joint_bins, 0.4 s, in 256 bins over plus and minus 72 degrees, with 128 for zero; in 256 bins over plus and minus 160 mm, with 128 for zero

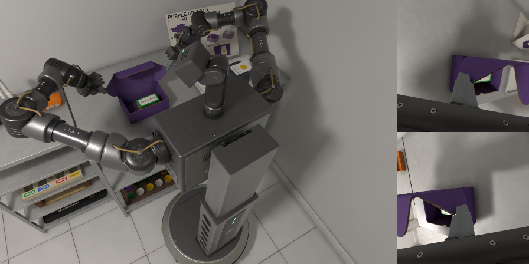R joints 111 33 -111 106 -43 8 -13, 572 -108 178, 23 49 -84, 8 -87 -49, 0. L joints 108 47 -108 100 -51 19 -35, 585 226 178, 19 -50 -84, -15 -86 48, 0. Torso joints 720. Base. Camera -370 346 1091, 47 -33 -82, -54 -84 3

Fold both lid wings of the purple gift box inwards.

127 120 132 136 126 119 141 1 127 125 133 143 128 118 143 0 128 128 128 128
